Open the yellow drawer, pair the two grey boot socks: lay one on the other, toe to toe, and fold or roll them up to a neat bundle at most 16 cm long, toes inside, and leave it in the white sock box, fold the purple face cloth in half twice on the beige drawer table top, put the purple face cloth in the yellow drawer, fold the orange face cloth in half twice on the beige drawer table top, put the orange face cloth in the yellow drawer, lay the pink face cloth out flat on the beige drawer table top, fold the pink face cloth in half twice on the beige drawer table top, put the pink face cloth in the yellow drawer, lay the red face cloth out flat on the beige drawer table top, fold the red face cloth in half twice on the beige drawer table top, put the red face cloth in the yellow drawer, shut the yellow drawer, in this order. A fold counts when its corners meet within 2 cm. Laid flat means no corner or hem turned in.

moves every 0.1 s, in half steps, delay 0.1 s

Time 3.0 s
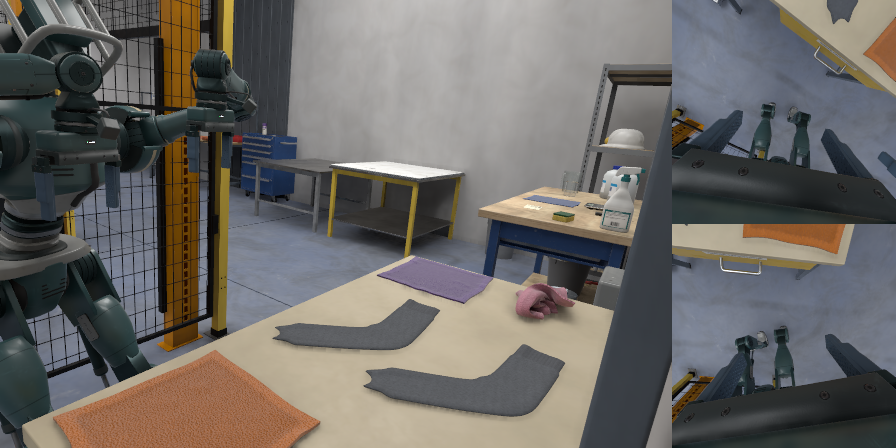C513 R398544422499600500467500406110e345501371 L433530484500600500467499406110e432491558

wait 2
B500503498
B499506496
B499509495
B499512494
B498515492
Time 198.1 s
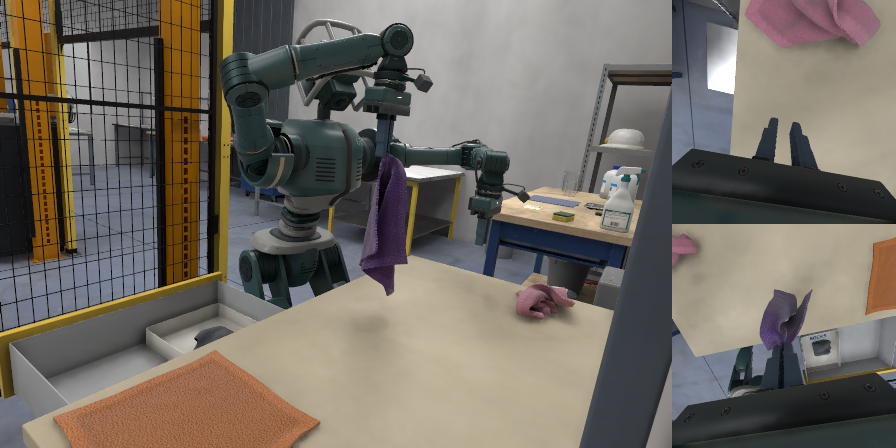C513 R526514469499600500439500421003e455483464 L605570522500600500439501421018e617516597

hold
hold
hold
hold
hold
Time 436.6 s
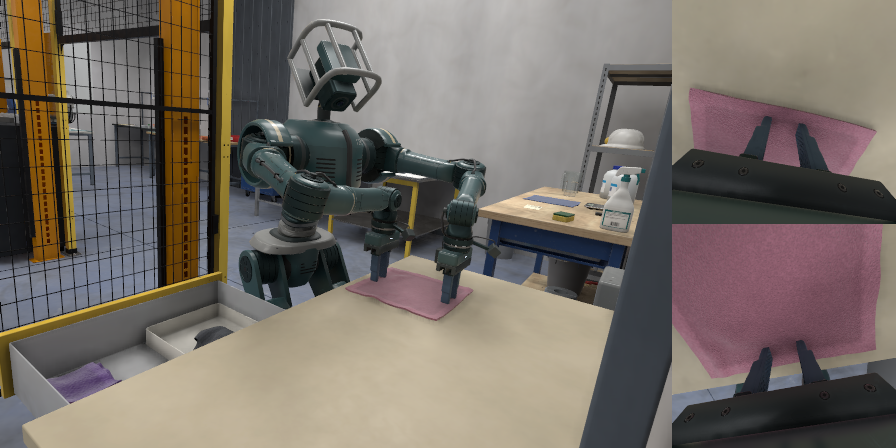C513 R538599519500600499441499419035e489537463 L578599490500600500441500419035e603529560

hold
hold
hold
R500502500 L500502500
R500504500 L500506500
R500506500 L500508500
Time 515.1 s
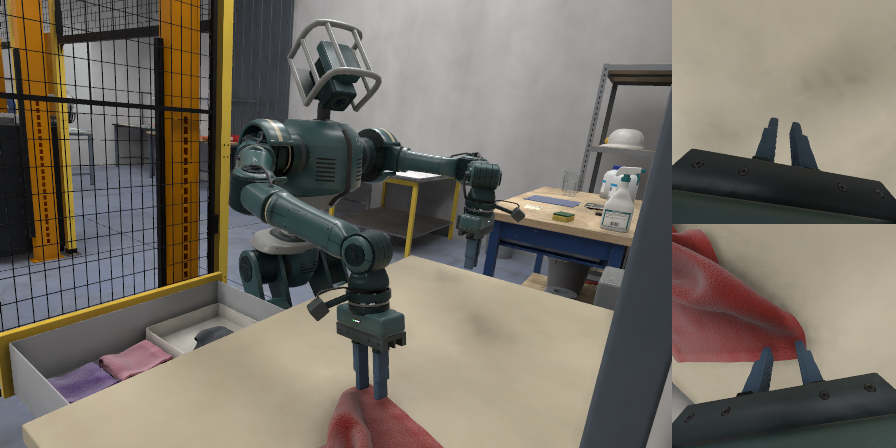C513 R521599393510598483443520580032e462534454 L588577490500600500439500421018e605525563

R490514523509500505500
R490512523510500506500
R490512523512500508500
R492512525512500508500
R492512525512500508500
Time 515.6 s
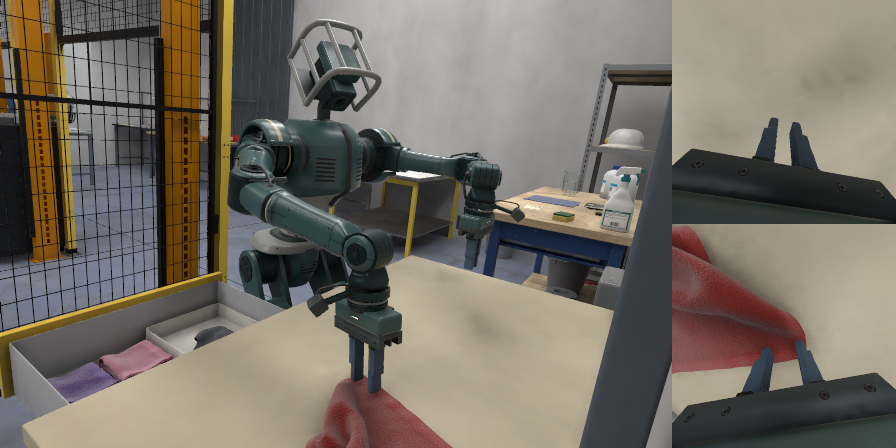C513 R519600400505600493443509581032e462534454 L588577490500600500439500421018e605525563

R491510522512500508500
R494508516510500506500
R495508512506500505500
hold
hold
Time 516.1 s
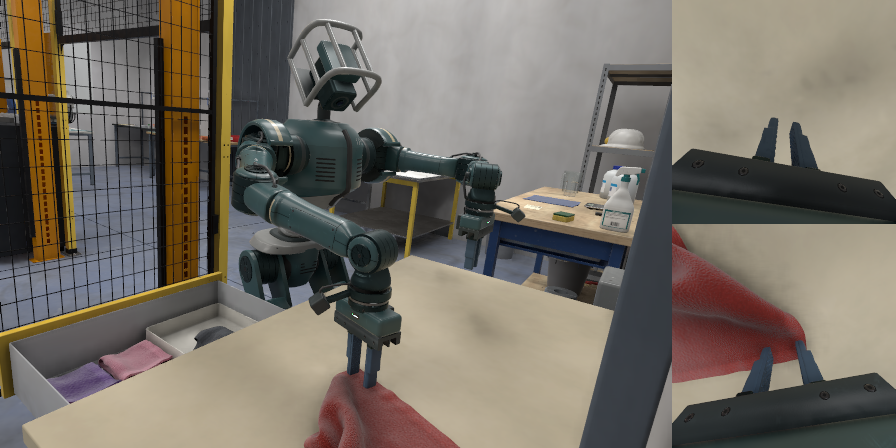C513 R518600403500600499442501582032e464534454 L588577490500600500439500421018e605525563

hold
R499508502502500501490
R499508502502500501490
R499508502502500501490
R499508502500500500490
R500508500500500500490
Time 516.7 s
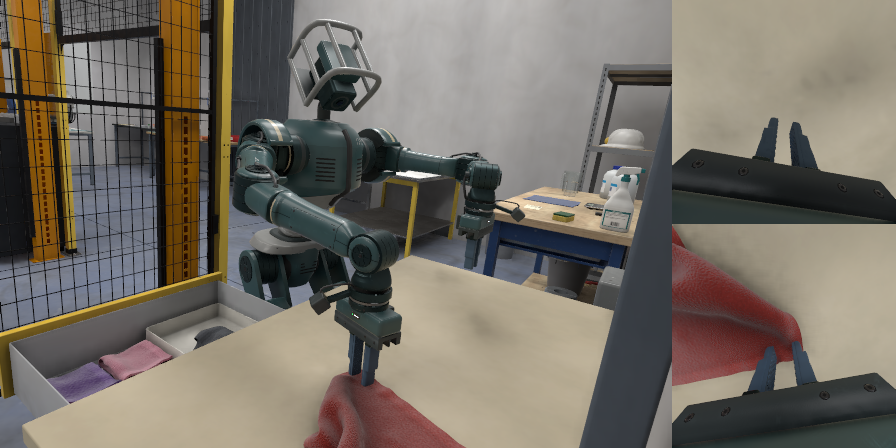C513 R518600403500600500442500582022e464534454 L588577490500600500439500421018e605525563

R498508499500500500490
R497508500500500500493
R497508500500500500494
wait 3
R497510500
hold
R497508500
hold
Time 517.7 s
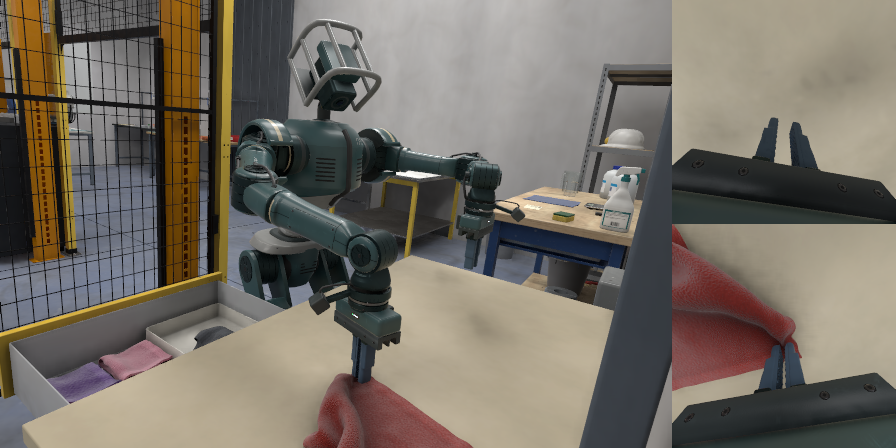C513 R518600403501600500442501582006e463534454 L588577490500600500439500421018e605525563

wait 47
R499496502 L499498502499494502526
R499482502 L495496506496486502500
R499460502502500501500 L494494510493478502500
R502444504502498501500 L491492513492472503500
R506438505 L492494515491470508500
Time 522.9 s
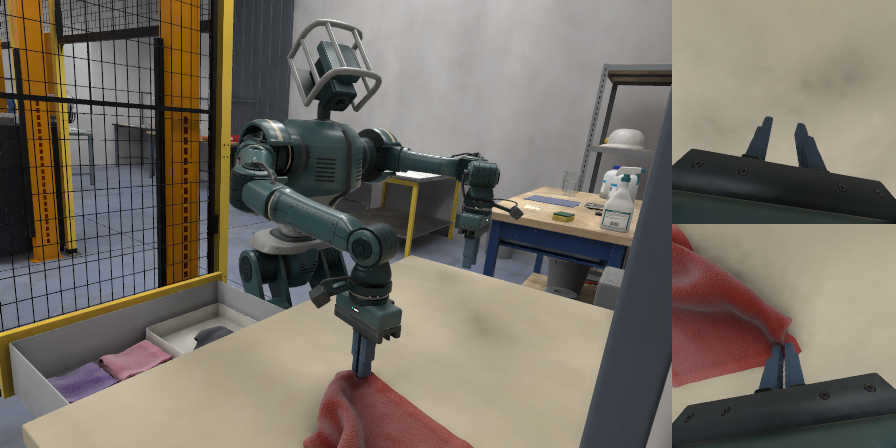C513 R518596404500600500442500582005e463532454 L587576491499600497447497416037e607525566

R508438507502496501500 L491496513491470508500
R510438506500496500500 L491496513491470508500
R513440506500494500500 L491494513488470508500
R513442509500494500500 L491494513488470508500
R515440510500494500500 L491496513489470509500
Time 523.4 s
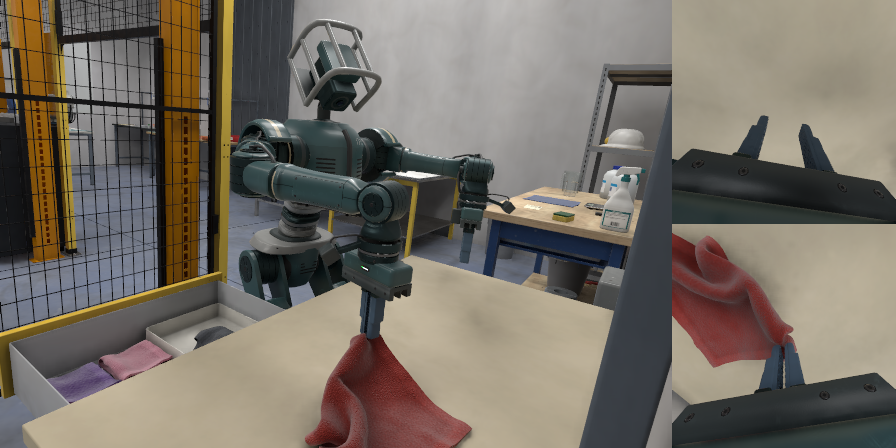C513 R521578405500600500439499579005e463523453 L585574495495599485476485404044e612527575

R513440509500496500500 L489496512489470509500
R515442510502494501500 L492496512489472509500
R515444516502494501500 L492496512491474511500
R514446523500494500500 L491498511489476512500
R513446528500494500500 L491498511489476512500
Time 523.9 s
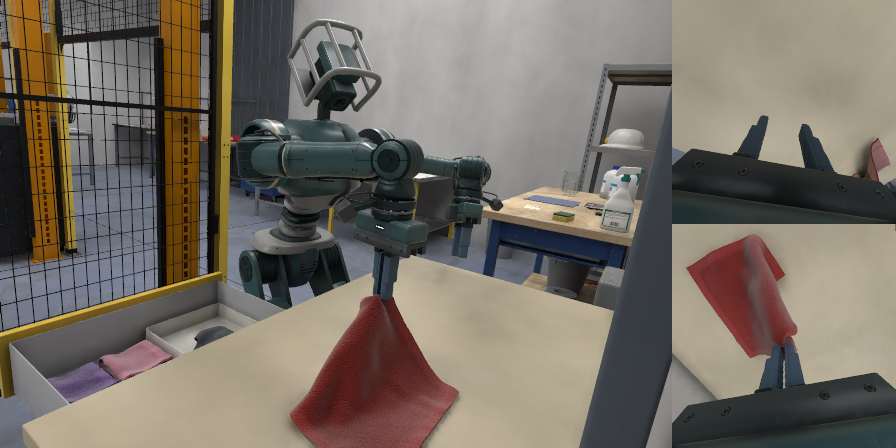C513 R524564408499600501435499576005e466517454 L583573498492597475501475403044e614529582

R513446528500492500500 L492498509491478513500
R516446527500492500500 L492498509491478513500
R514446526500492500500 L492498509489476512500
R514446526500494500500 L491498511491476511500
R513448528500494500500 L491498511492478512500
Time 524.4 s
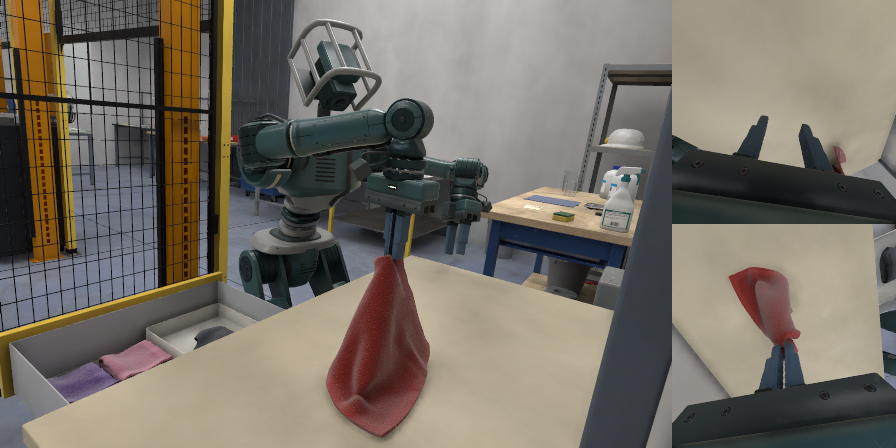C513 R528549415499600500430499572005e467511455 L581572500487592464525468409044e615531590

R515450532500494500500 L492498509491478513500
R518454534500492500500 L492498509490480515500
R521458540500492500500e508470509 L493498508490480515500
R521462543502492501495e508464512 L492500506491482516500
R521464545502492501500e509460514 L489498506491482516500
